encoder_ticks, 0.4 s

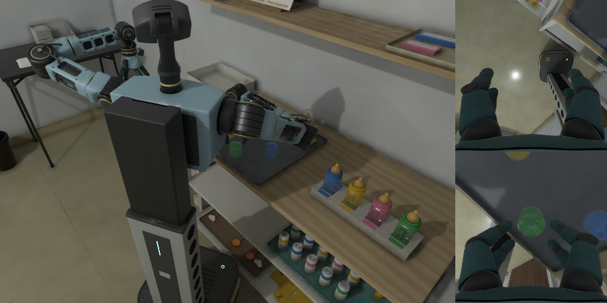R joints 52 38 -68 122 64 -102 143, 364 -102 87, 0 0 -100, 37 -93 0, 56, tips 19 -36 131, 19 36 131, -19 36 131, -19 -36 131. L joints 21 106 -2 129 -66 96 -53, 329 342 289, 0 0 -100, 0 -100 0, 112, tips 19 66 131, 19 -66 131, -19 -66 131, -19 66 131. Torso joints 721. Base. Camera -681 -446 893, 73 27 -62, 34 -94 0
2642,2484,1279,3435,2772,886,3674,56,19,-36,131,19,36,131,-19,36,131,-19,-36,131,2290,3250,2025,3511,1296,3139,1440,112,19,66,131,19,-66,131,-19,-66,131,-19,66,131,721,0,0,2048

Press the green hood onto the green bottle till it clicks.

2629,2485,1267,3420,2752,905,3663,56,19,-36,131,19,36,131,-19,36,131,-19,-37,131,2290,3250,2025,3511,1296,3139,1440,112,19,66,131,19,-66,131,-19,-66,131,-19,66,131,721,0,0,2048
